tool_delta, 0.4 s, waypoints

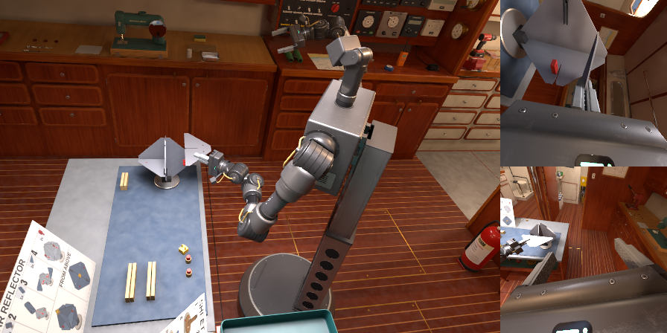R 207 602 1646, -93 35 -12, -24 -34 91, 110. L -114 988 1201, -90 0 43, 0 -100 0, 1. Base. Camera 2018, 8 64 76, 99 -13 0

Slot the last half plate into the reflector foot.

R500500500 L507446508500500500499 B500500500
